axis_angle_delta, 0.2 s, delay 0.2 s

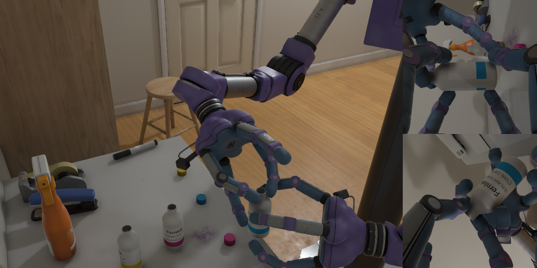R 769 -133 168, 39 84 -39, -91 42 -2, 11, tips 0 -14 179, 115 0 177, -2 17 178, -115 0 177. L 767 -124 104, 34 -94 -3, -67 -22 -70, 78, tips 0 49 179, 49 0 179, 0 -48 179, -48 -1 179. Camera 1252 100 623, -68 -51 -53, -60 80 -1

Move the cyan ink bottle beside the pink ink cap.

right position: -0.1 0.1 0.0; rotation: 0.04 -0.01 -1.00 17.5; gripper: 0.0; thumb: 0.0 1.5 -0.9; index: 0.0 0.0 0.0; middle: 0.0 -1.9 -1.1; ring: 0.0 0.0 0.0
left position: 0.0 0.0 0.0; rotation: 0.71 -0.38 0.60 0.1; gripper: 7.7; thumb: 0.0 0.0 0.0; index: 0.0 0.0 0.0; middle: 0.0 0.0 0.0; ring: 0.0 0.0 0.0
